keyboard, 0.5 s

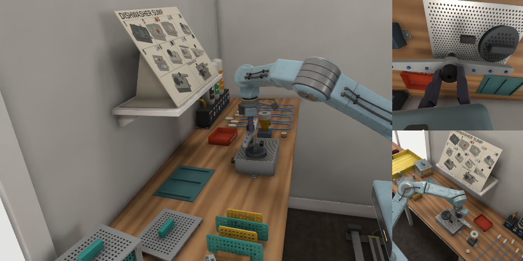R 171 443 1084, 2 100 0, -6 0 -100, 29. Camera 572, -3 37 93, 100 9 0

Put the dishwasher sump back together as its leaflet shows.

> s6 e1 z16
